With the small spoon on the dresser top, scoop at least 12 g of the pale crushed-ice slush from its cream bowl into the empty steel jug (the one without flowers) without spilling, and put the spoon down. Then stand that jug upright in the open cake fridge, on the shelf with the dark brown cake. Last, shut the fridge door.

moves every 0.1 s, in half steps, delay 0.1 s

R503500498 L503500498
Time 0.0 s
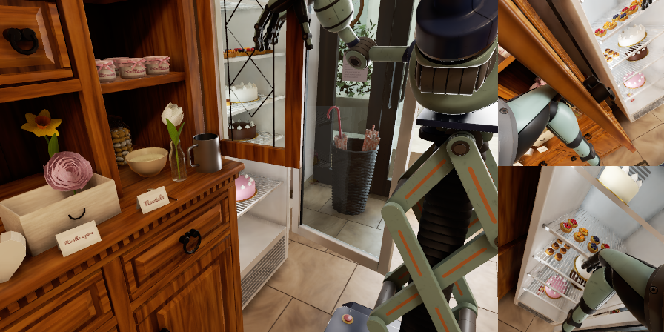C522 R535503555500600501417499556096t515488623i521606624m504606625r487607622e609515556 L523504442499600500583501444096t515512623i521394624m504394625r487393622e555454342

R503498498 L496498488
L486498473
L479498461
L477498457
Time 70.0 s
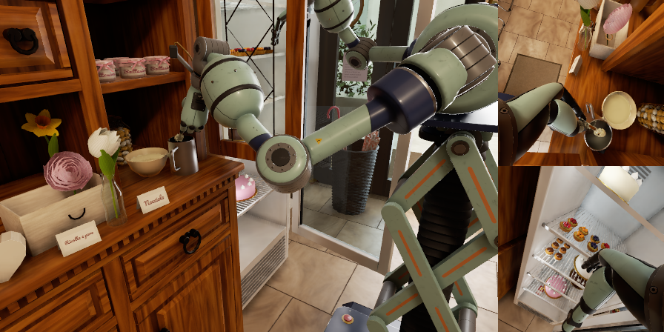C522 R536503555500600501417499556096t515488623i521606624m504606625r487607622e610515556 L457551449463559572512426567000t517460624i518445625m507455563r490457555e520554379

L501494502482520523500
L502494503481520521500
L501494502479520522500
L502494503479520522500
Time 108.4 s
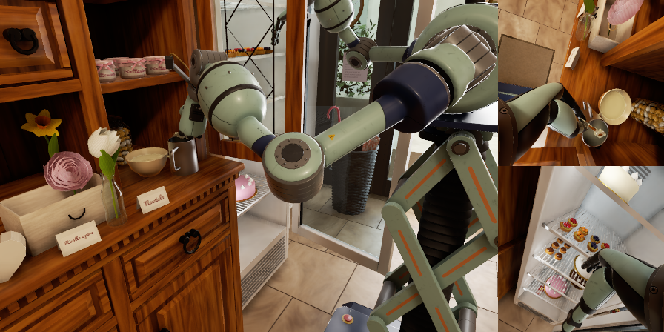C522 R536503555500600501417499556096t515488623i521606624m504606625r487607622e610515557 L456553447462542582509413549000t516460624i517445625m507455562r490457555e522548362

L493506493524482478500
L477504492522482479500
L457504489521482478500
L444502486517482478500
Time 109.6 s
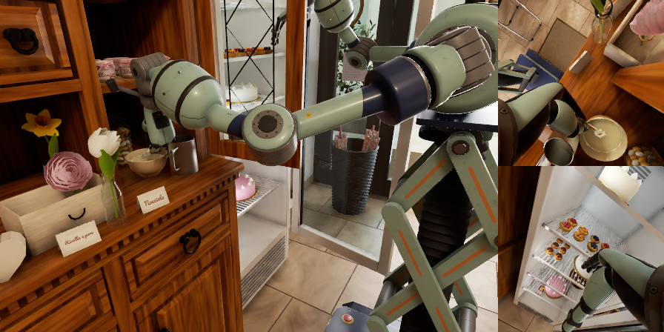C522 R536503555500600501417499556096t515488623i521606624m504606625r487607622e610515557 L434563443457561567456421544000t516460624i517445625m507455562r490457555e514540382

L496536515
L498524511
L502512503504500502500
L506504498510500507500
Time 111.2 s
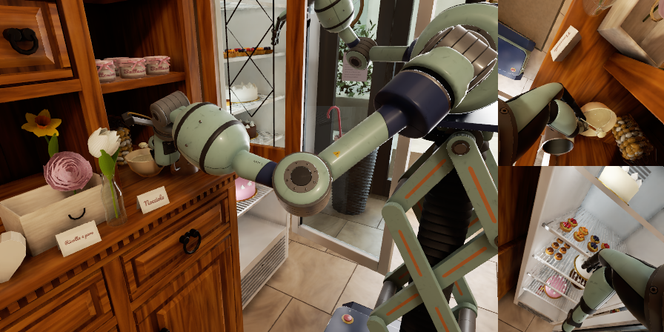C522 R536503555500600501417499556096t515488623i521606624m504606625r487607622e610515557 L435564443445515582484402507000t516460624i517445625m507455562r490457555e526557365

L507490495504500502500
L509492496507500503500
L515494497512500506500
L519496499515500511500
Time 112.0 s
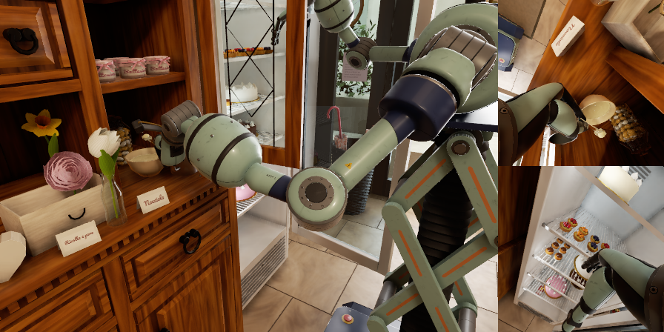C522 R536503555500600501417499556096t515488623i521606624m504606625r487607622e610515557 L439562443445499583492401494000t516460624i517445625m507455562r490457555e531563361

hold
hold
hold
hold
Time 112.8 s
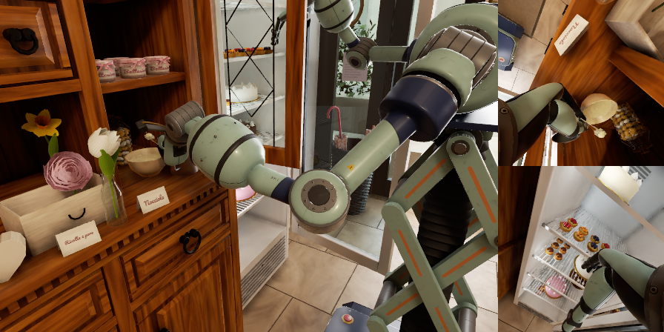C522 R536503555500600501417499556096t515488623i521606624m504606625r487607622e610515557 L441562444445499584492401494000t516460624i517445625m507455562r490457555e532563360

L550498501500514500500e501500494
L554498503502516499500
L551498503499514498500
L547498503499510498500
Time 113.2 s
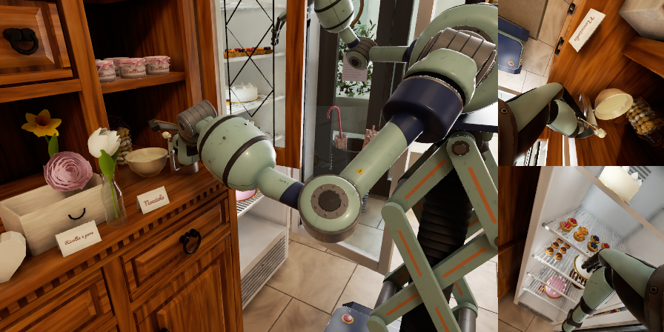C522 R536503555500600501417499556096t515488623i521606624m504606625r487607622e610515556 L452562445454499589491401495000t516460624i517445625m507455562r490457555e535564355

L535498504
L524498503
L514498500497500500500
hold
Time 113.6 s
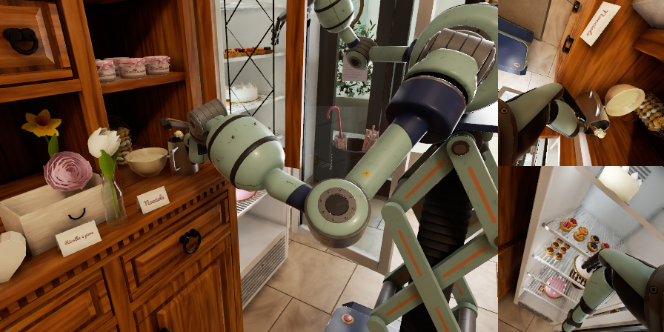C522 R536503555500600501417499556096t515488623i521606624m504606625r487607622e610515556 L458562446456500590490401496000t516460624i517445625m507455562r490457555e538564352

hold
hold
hold
hold
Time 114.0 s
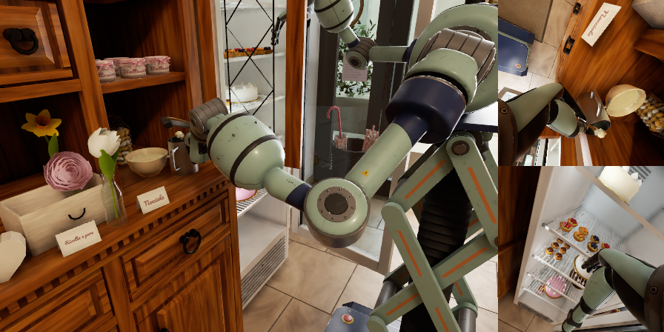C522 R536503555500600501417499556096t515488623i521606624m504606625r487607622e610515556 L458562447456502590490401497000t516460624i517445625m507455562r490457555e537564352

hold
hold
L502490496491502501500
L500482497480504502500
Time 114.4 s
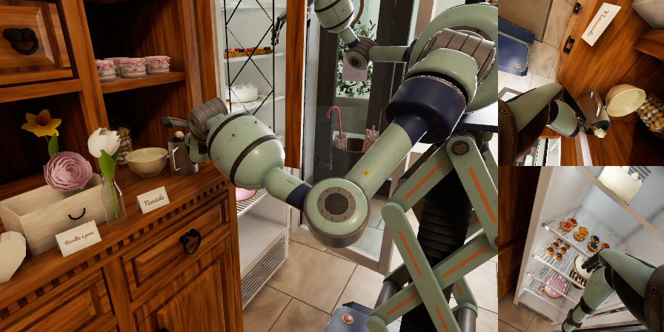C522 R536503555500600501417499556096t515488623i521606624m504606625r487607622e610515556 L458562447457502590490401498000t516460624i517445625m507455562r490457555e537564352

L500478497471504504500
L500476497466504504500
L500474500463504504500
L500474503463504504500
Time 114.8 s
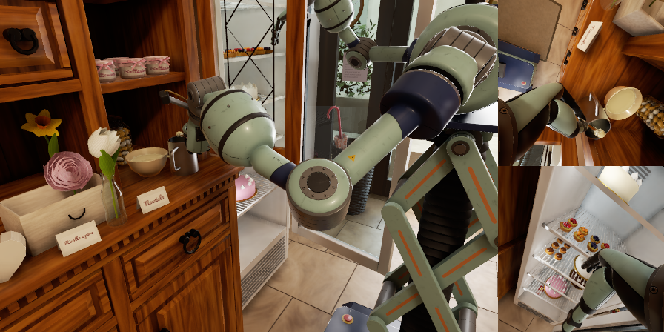C522 R536503555500600501417499556096t515488623i521606624m504606625r487607622e610515556 L458558447459522589493402521000t516460624i517445625m507455562r490457555e531557354

L501474504465504506500
L502474506465506506500
L502476506466506504500
L502480506469508508500
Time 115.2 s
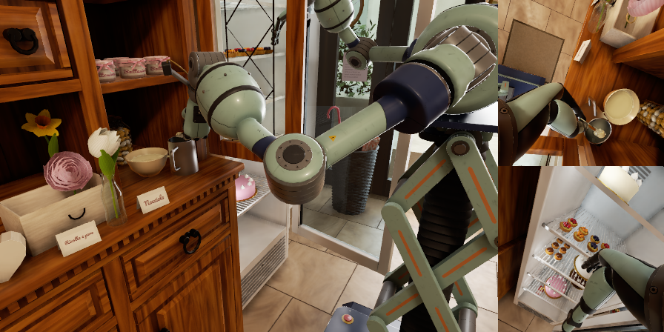C522 R536503555500600501417499556096t515488623i521606624m504606625r487607622e610515556 L458553448461544581498412547000t516460624i517445625m507455562r490457555e522549361

L501486504473512514500t503487495i501513495
L500492503477516519500
L500494500479520522500
L500492500480520524500
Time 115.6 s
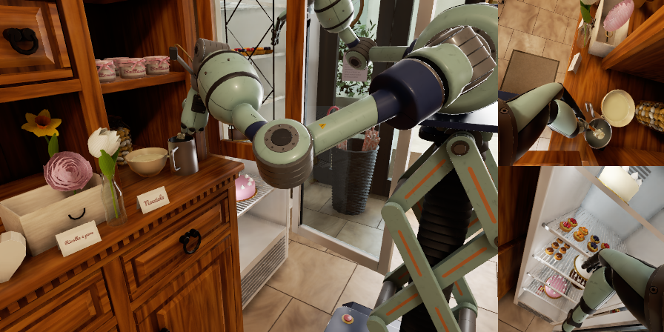C522 R536503555500600501417499556096t515488623i521606624m504606625r487607622e610515556 L457552449464555575514424563000t517460624i516445625m507455562r490457555e518544366

L500494500481520521500
L500494503481520521500
L500494503479520522500
L501494502479520522500
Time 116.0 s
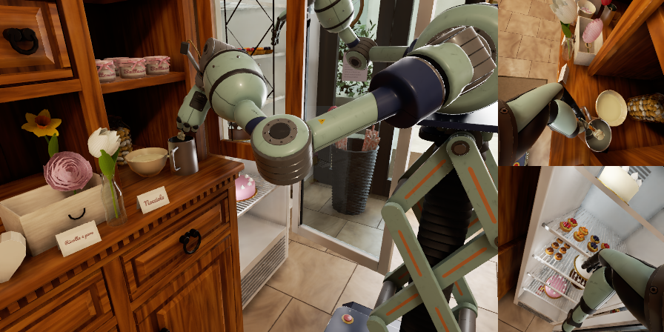C522 R536503555500600501417499556096t515488623i521606624m504606625r487607622e610515556 L457551450465561571536438570000t517460624i516445625m507455562r490457555e518542366

L504494502482520523500e494492512
L504494502482520523500
L502494503484516519500t501487496
L501496502486512515500
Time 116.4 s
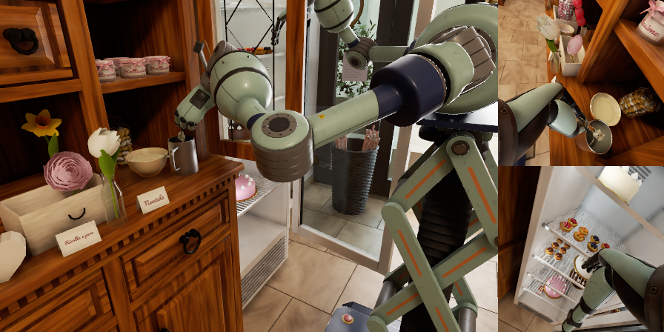C522 R536503555500600501417499556096t515488623i521606624m504606625r487607622e610515556 L457550450465565567556457571000t517460624i516445625m507455562r490457555e518539364

L503496500491508509500
hold
hold
hold
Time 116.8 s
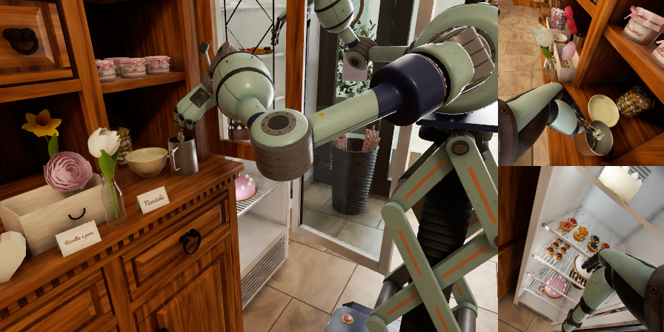C522 R536503555500600501417499556096t515488623i521606624m504606625r487607622e610515556 L456550451464567565561464571000t516460624i516445625m507455562r490457555e518539364

hold
hold
hold
hold
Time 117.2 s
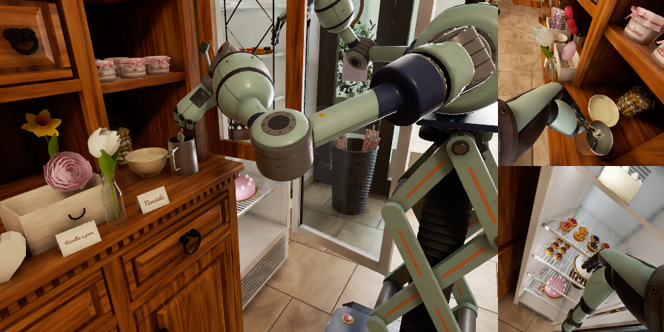C522 R536503555500600501417499556096t515488623i521606624m504606625r487607622e610515556 L456550451464567565561464571000t516460624i516445625m507455562r490457555e518539364

hold
hold
hold
hold
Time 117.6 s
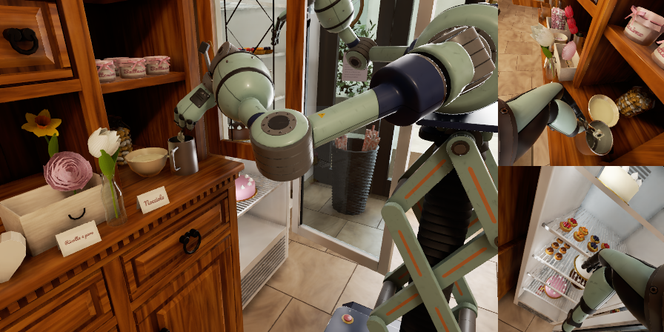C522 R536503555500600501417499556096t515488623i521606624m504606625r487607622e610515556 L456550451464567565561464571000t516460624i516445625m507455562r490457555e518539364

L502500496507496495500
L501502494515490490500
L500504490520486483500
L500506490523486481500t500487495
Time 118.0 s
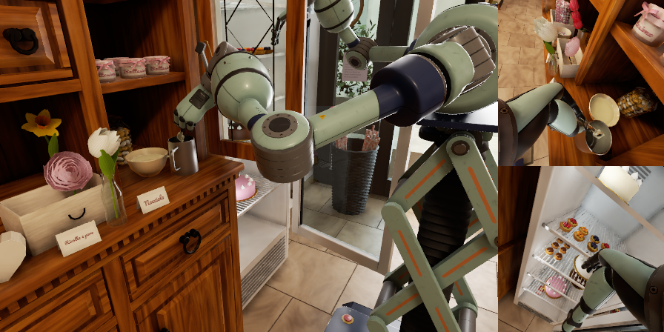C522 R536503555500600501417499556096t515488623i521606624m504606625r487607622e610515556 L456550450465564568555455571000t516460624i516445625m507455562r490457555e518540364

L500504490525484480500
L502504489525484480500e498506511
L503504490525484480500
L501506492525482480500
